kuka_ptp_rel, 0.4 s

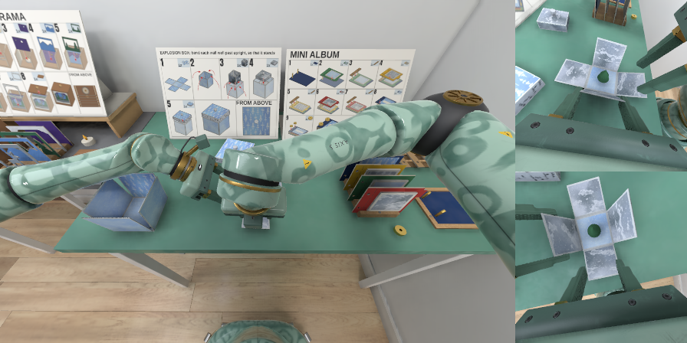R joints 104 11 -94 123 -142 114 78, 384 4 895, 26 -2 -97, -5 -100 0, 53. L joints 80 51 -80 114 -90 55 -56, 461 67 883, -1 -77 -64, -100 2 0, 66. Torso joints 231. Base. Head 0 49. Camera 192 0 1262, 66 0 -75, 0 -100 0

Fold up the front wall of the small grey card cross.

R: PTP_REL {A1 -3.08, A2 -2.85, A3 -3.50, A4 4.74, A5 -4.59, A6 0.94, A7 7.59}
R: GRIP(26.6)
L: PTP_REL {A1 0.02, A2 -0.05, A3 -0.02, A4 -0.04, A5 -0.02, A6 0.01, A7 0.03}
L: GRIP(55.3)
